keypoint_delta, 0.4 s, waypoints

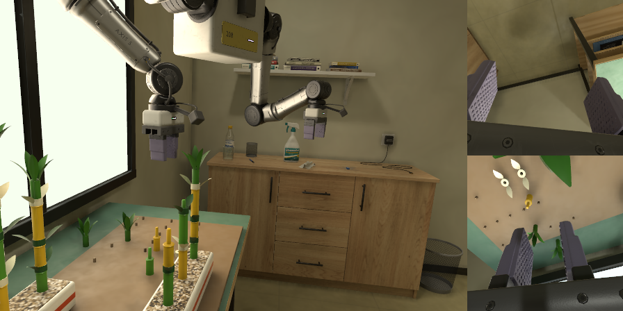R -159 141 748, 0 100 0, -40 1 -92, 32. L 322 132 1241, 0 100 0, -60 0 -80, 94. Base. Camera 441, 1 18 98, 100 -4 0

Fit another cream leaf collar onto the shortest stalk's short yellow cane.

R528653554487500503511499495 L500500500 B500500500
